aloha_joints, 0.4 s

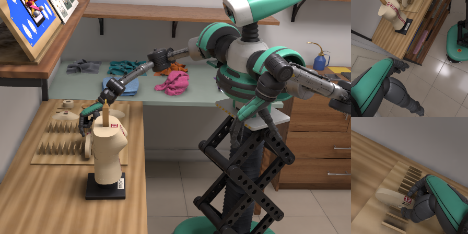R joints 59 48 -66 90 37 -56 75, 613 -223 88, 11 25 -96, 93 -38 1, 19, tips 16 23 125, 15 70 126, 6 43 74, -10 41 66, -21 39 60. L joints 69 97 -42 97 109 -101 -43, 339 494 362, -23 27 -93, -60 72 36, 96, tips 15 12 123, 21 -106 124, 4 -106 125, -13 -107 122, -28 -104 102. Torso joints 286. Base. Camera 1071 1352 910, -44 -80 -41, -89 45 6
[1.212, 1.690, -0.727, 1.701, 1.894, -1.768, -0.759, 1.00, 0.015, 0.012, 0.123, 0.021, -0.106, 0.124, 0.004, -0.106, 0.125, -0.013, -0.107, 0.122, -0.028, -0.104, 0.102, 1.025, 0.844, -1.158, 1.563, 0.651, -0.982, 1.308, 0.19, 0.016, 0.023, 0.125, 0.015, 0.070, 0.126, 0.006, 0.043, 0.074, -0.010, 0.041, 0.066, -0.021, 0.039, 0.060, 0.286, 0.000, 0.000, 0.000]

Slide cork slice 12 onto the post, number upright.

[1.212, 1.690, -0.727, 1.701, 1.894, -1.768, -0.759, 1.00, 0.015, 0.012, 0.123, 0.021, -0.106, 0.124, 0.004, -0.106, 0.125, -0.013, -0.107, 0.122, -0.028, -0.104, 0.102, 1.024, 0.844, -1.158, 1.564, 0.647, -0.981, 1.311, 0.10, 0.016, 0.029, 0.125, 0.015, 0.063, 0.126, 0.006, 0.043, 0.074, -0.010, 0.041, 0.066, -0.021, 0.039, 0.060, 0.286, 0.000, 0.000, 0.000]
